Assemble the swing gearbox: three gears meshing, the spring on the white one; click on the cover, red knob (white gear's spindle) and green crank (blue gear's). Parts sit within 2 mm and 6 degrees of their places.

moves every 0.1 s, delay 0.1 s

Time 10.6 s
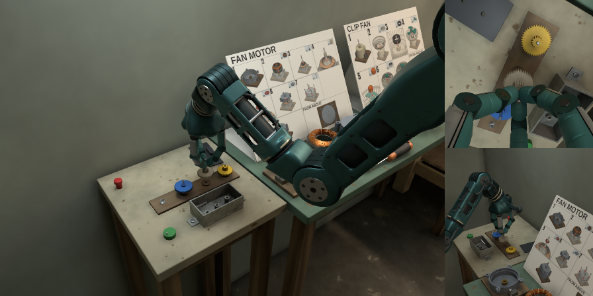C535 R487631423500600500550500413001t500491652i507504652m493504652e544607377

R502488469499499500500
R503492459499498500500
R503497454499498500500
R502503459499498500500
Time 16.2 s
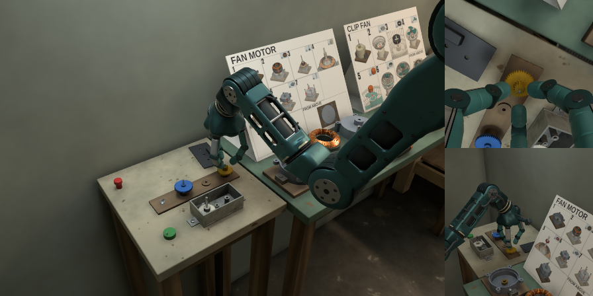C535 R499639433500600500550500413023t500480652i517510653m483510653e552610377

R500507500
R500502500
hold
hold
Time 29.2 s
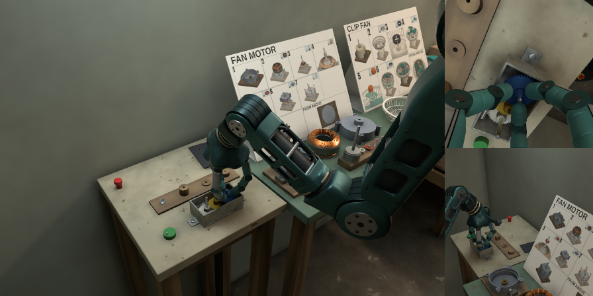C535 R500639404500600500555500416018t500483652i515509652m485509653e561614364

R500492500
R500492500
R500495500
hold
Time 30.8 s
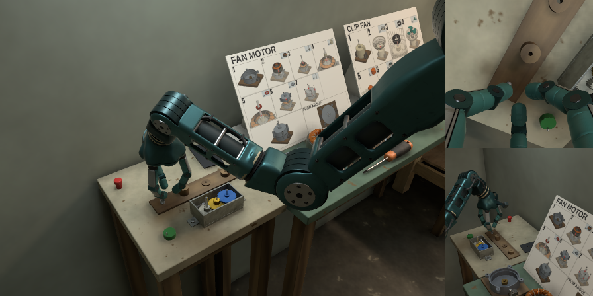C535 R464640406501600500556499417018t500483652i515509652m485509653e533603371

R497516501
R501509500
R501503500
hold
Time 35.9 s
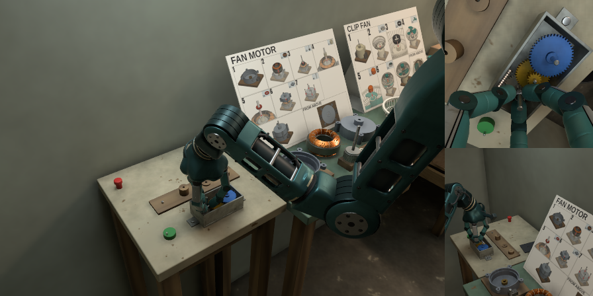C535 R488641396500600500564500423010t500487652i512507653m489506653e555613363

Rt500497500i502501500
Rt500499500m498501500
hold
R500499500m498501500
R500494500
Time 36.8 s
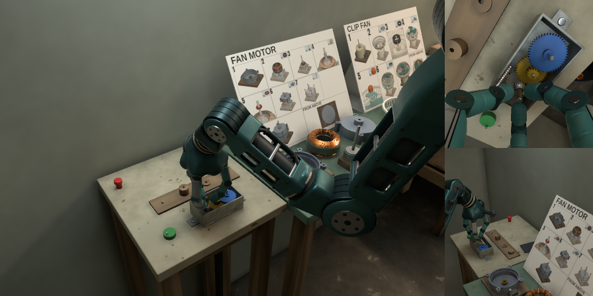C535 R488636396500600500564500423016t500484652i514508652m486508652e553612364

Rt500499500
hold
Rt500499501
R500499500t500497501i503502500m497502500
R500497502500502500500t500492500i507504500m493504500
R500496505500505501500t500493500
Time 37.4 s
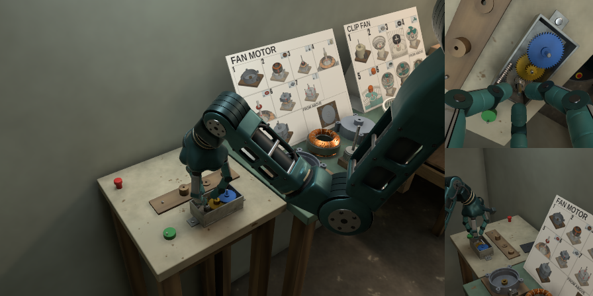C535 R488634396500600500564500423019t500482653i515509652m485509652e552612364

R500495509500509501500
R499495514500513500500
R499496518500516500500
R500497521500517500500
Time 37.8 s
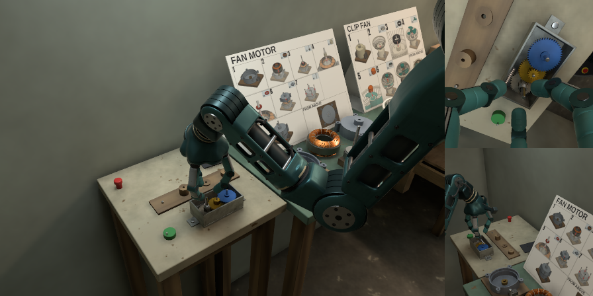C535 R488632400499600500553500415033t500475653i521512653m479512652e549611366

R500498521501517500500
R500498521501518501500
R500499521500518501500
R500499522500518500500
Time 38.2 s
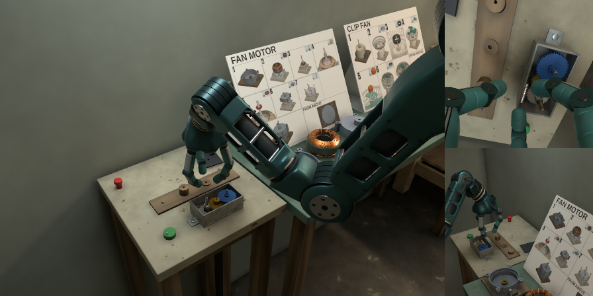C535 R488631409498600500528501404033t500475653i521512653m479512652e545609370

R500500522501518500500
R500500521501517501500
R499500521500517501500
R500501521500518500500
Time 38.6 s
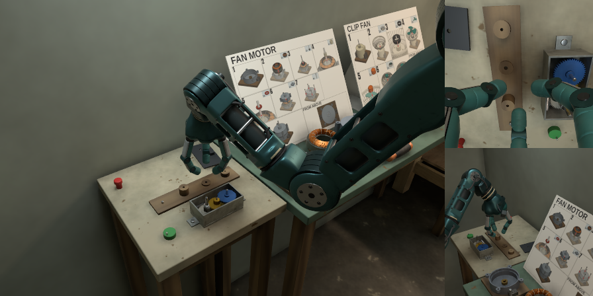C535 R488631419498600501502501400033t500475653i521512653m479512652e541606374

R500501521501518500500
R500501521501517501500
R500501522500517501500
R499501521500518500500
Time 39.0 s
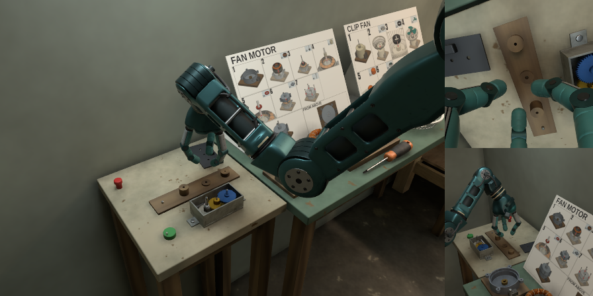C535 R488632428497600502474501403033t500475653i521512653m479512652e536602380

R499502521500518500500
R500502521500518500500
R500502521501518501500
R500503521501517501500
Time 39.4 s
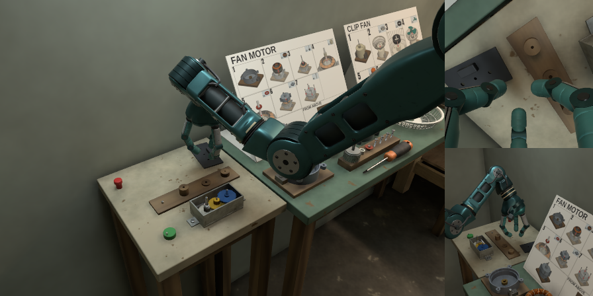C535 R488632438498600502449501414033t500475653i521512653m479512652e531597386

R500504521500517500500
R499504521500518501500
R499505521500518501500
R499506520500517501500
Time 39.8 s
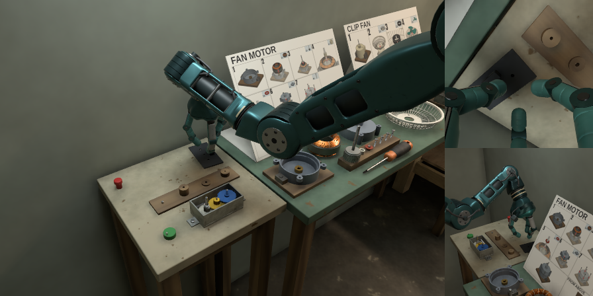C535 R487634447497600503427500431033t500475653i521512653m479512652e527590394

R500506517501515500500
R500507513501513500500
R500507508500510501500
R500506504500507501500
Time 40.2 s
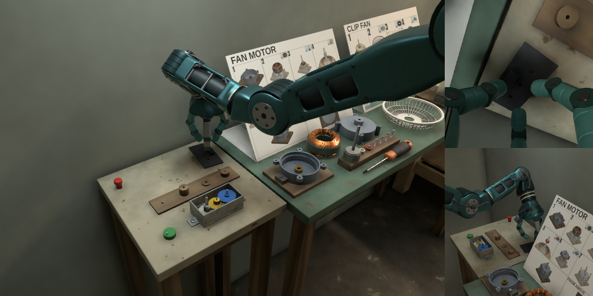C535 R487637455498600505413500450033t500475653i521512653m479512652e523581401

hold
hold
hold
hold
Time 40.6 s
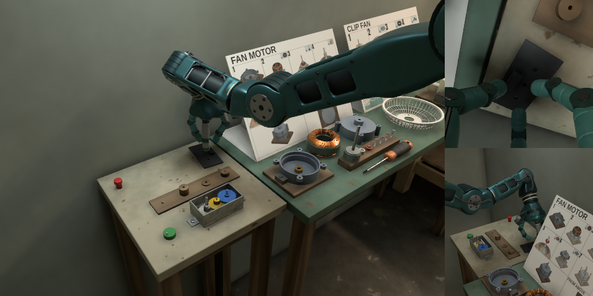C535 R487639456497600505410500456033t500475653i521512653m479512652e523579402

R500504500
R499509501
R499512501
R499514501
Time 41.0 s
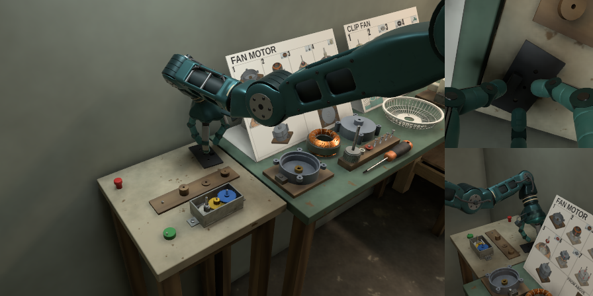C535 R487641456497600505410500456033t500475653i521512653m479512652e523579402

R500513500
R500509500
R500505500
hold
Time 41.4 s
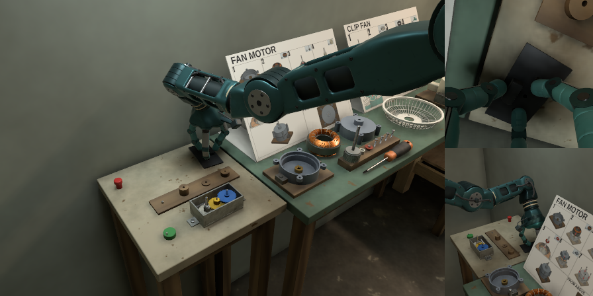C535 R487646456497600505410500455033t500475653i521512652m479512652e522577403

hold
Rt500503500i498499500m502499500
Rt500505500i496498500m504498500
Rt500505500
Rt500499500i496498500m504498500
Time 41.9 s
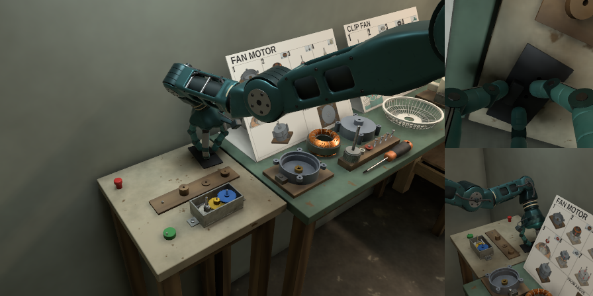C535 R487646456497600505410500456028t500478653i519511652m481511652e522577403

Ri496498500m504498500
Ri496498500m504498500
Ri496498500m504498500
Ri496497500m504497500
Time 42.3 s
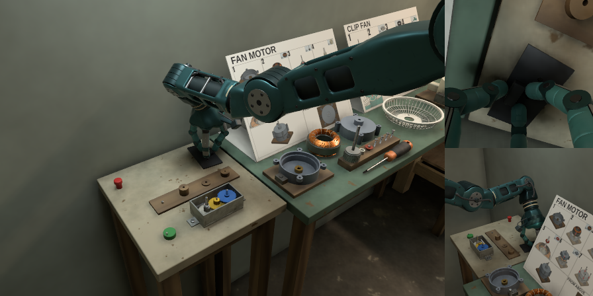C535 R487646456497600505410500455022t500476653i515509652m485509652e522577403

Ri496497500m504497500
Ri496497500m505497500
Ri495497500m505497500
Ri495497500m505497500
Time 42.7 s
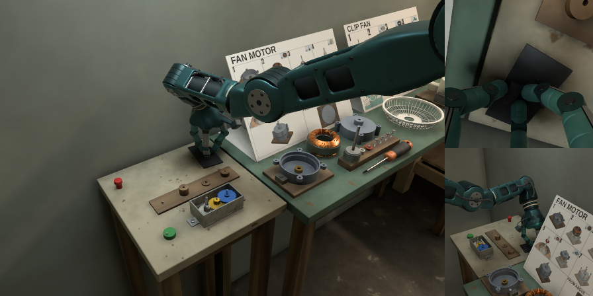C535 R487646456497600505410500455015t500476653i510506653m490506653e522577403

Ri495497500m505497500
Rt500505498i495497497m505497497
Rt500514494i486492490m514492490
Rt500521490i478487481m523487481
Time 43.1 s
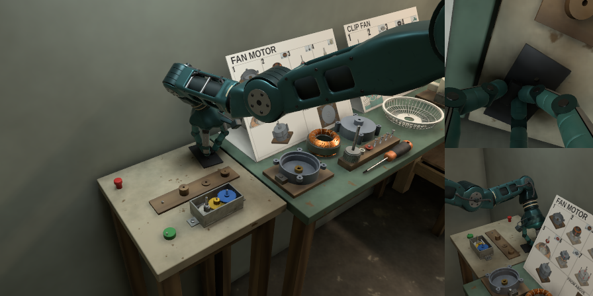C535 R487646456497600505410500455010t500476653i507504653m493504653e522577403

Rt500522489i476486479m525486479
R500494500i476486481
R500487499m524486481
R501485499
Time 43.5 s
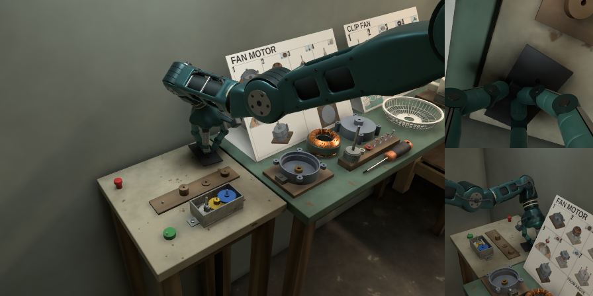C535 R487645456497600505410500456006t500478652i506503651m495503651e522577403

R501487499
R500492500
hold
hold
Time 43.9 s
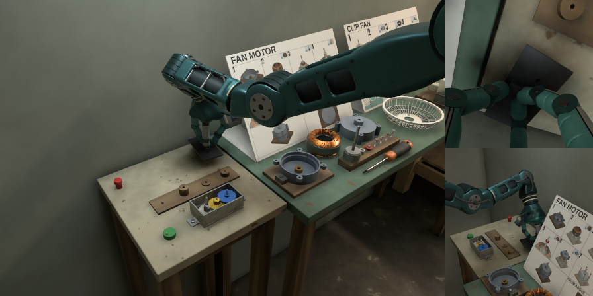C535 R487640456497600505410500456006t500478652i506503651m495503651e523579402

R500500500
hold
R500497499500498500500
R500494498500494500500
R501490494500490500500
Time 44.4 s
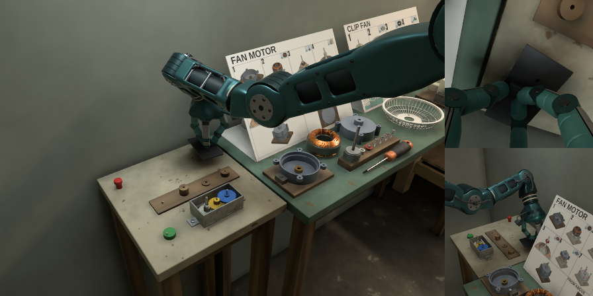C535 R487639456497600505412500453006t500478652i506503651m495503651e523579402

R502488490500487499500
R502488486501484499500
R502490482501482500500
R503491480500482500500
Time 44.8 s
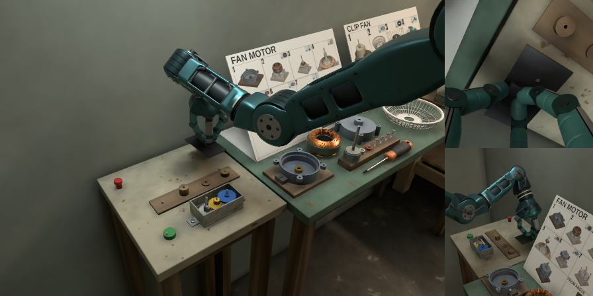C535 R488634451497600505424501435006t500478652i506503651m495503651e526587397

R503492480500482500500
R503494480500482500500
R502495479500481500500
R502495479500481500500
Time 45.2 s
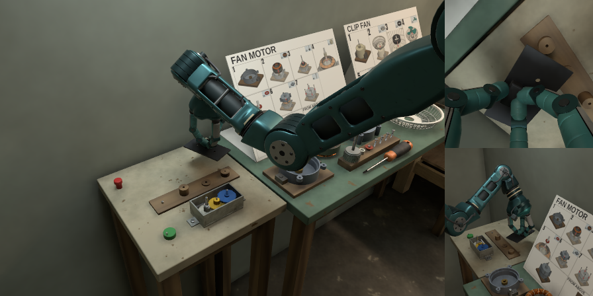C535 R489631442495600504445501417006t500478652i506503651m495503651e531595389

R502495479500482500500
R503496479500482500500
R503497479500482500500
R502497479500482500500
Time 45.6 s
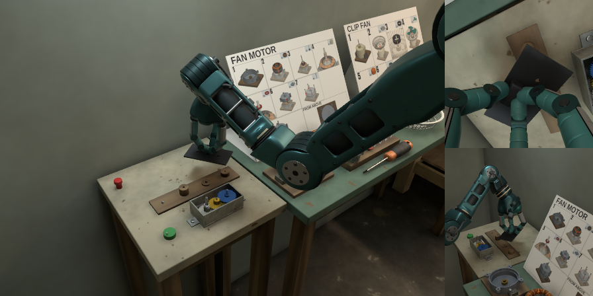C535 R490629432494600503471501404006t500478652i506503651m495503651e536601382

R502497479500482499500
R503498478500481499500
R503498479500481500500
R503499479500482500500
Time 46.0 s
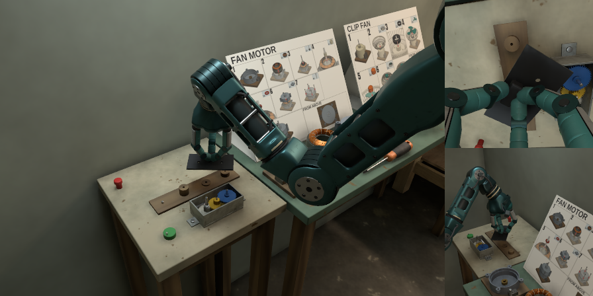C535 R491628423495600502499502400006t500478652i506503651m495503651e541606377

R502499478500482500500
R502499479500482500500
R502500479500482500500
R503501478499482500500
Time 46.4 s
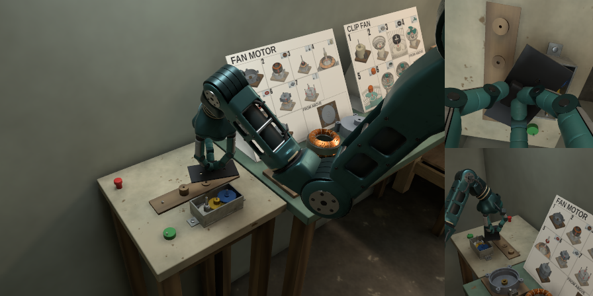C535 R492627413494600501527503404006t500478652i506503651m495503651e546609372

R503502479499482500500
R502503482500483500500
R502505485500486500500
R501506490500491500500
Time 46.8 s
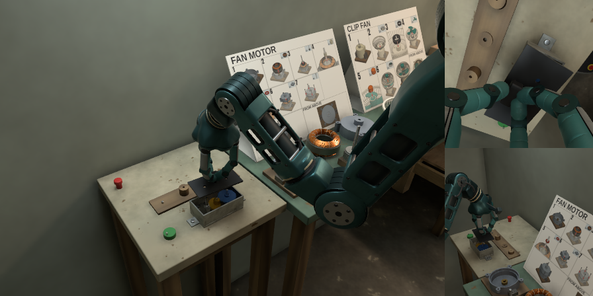C535 R493629405494600500551503414006t500478652i506503651m495503651e552612368

R500507495500495501500
hold
R500501500499499500500
hold
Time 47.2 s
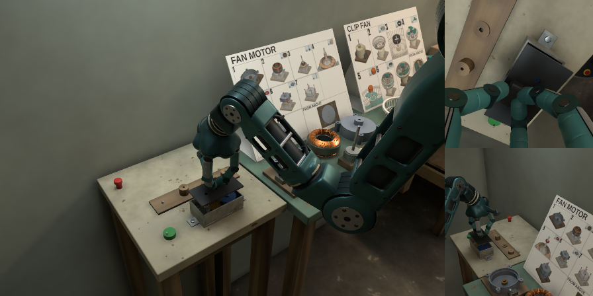C535 R493631402494600499557503418006t500478652i506503651m495503651e555613366

hold
R501502500
R501503500
R501506500
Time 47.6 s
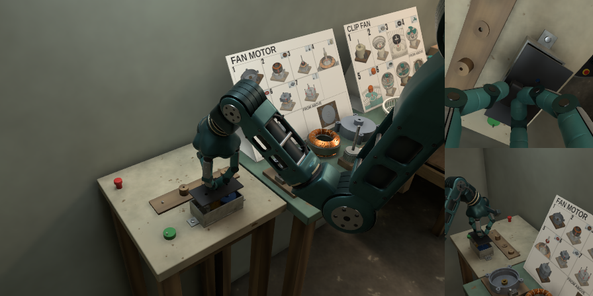C535 R493631402494600499557502418006t500478652i506503651m495503651e555613366

R500508501499500500500
R500509501497500500500
R500510501497500500500
R500508500
